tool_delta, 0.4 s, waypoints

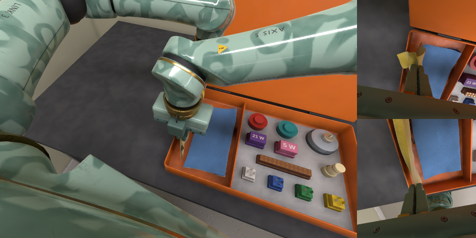R 9 374 192, 1 100 0, 94 0 -34, 2. L 71 375 367, 0 100 -1, 94 0 -34, 2. Base. Head 29 57. Camera 514, 0 84 54, 100 0 0

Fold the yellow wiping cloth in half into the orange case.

R499524520508500500499 L500524520507501500498 B500500500 E500500
